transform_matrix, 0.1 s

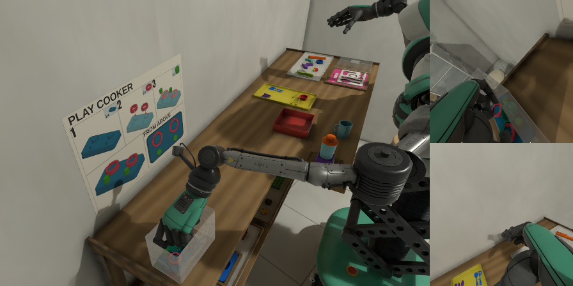R 430 -342 306, 60 48 -64, 69 -72 10, 96, tips 15 -12 123, 21 106 124, 4 106 125, -13 107 122, -28 104 102. L 533 685 46, -1 1 -100, -25 -97 0, 30, tips 16 -16 107, 16 -78 107, 6 -43 74, -10 -40 66, -22 -38 59. Base. Camera 244 1021 650, 40 -70 -60, -87 -49 0
right matrix: 0.416 0.687 0.595 0.430 0.499 -0.720 0.483 -0.342 0.760 0.096 -0.642 0.306; gripper: 0.096; thumb: 0.015 -0.012 0.123; index: 0.021 0.106 0.124; middle: 0.004 0.106 0.125; ring: -0.013 0.107 0.122; little: -0.028 0.104 0.102
left matrix: 0.969 -0.246 -0.012 0.533 -0.246 -0.969 0.005 0.685 -0.013 -0.002 -1.000 0.046; gripper: 0.030; thumb: 0.016 -0.016 0.107; index: 0.016 -0.078 0.107; middle: 0.006 -0.043 0.074; ring: -0.010 -0.040 0.066; little: -0.022 -0.038 0.059
base: 0.000 0.000 0.000

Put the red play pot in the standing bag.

right matrix: 0.415 0.688 0.595 0.430 0.499 -0.720 0.483 -0.342 0.761 0.096 -0.642 0.306
left matrix: 0.969 -0.247 -0.013 0.534 -0.247 -0.969 0.005 0.685 -0.014 -0.001 -1.000 0.089; gripper: 0.031; thumb: 0.016 -0.015 0.107; index: 0.016 -0.078 0.108; ring: -0.010 -0.041 0.066; little: -0.021 -0.039 0.059
